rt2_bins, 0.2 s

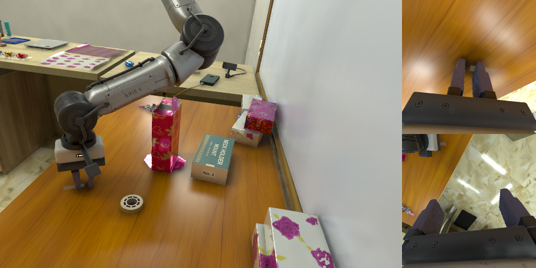R 435 16 1026, 9 20 -98, 68 -73 -9, 94. L 430 225 734, 0 0 -100, 48 -88 0, 16. Camera 912 503 1156, -88 -3 -47, -9 99 10

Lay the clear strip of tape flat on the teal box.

0 128 128 128 128 128 128 0 128 128 127 128 128 128 211
